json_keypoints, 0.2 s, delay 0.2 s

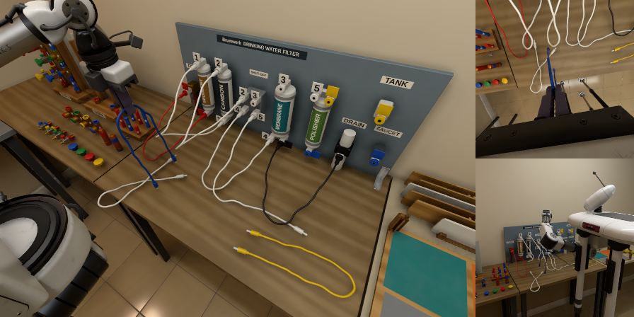R 553 209 359, 7 0 -100, 6 -100 0, 5. Base. Camera 294 -296 684, 57 39 -72, 54 -84 -4
{"arm": {"points": [544.5, 208.9, 478.4, 551.9, 221.1, 358.6, 553.4, 196.6, 358.8]}, "base": [0.0, 0.0, 0.000]}

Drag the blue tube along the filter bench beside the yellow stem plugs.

{"arm": {"points": [538.6, 105.9, 435.3, 540.2, 115.8, 315.3, 541.2, 95.4, 315.3]}, "base": [0.1, 0.0, 0.000]}
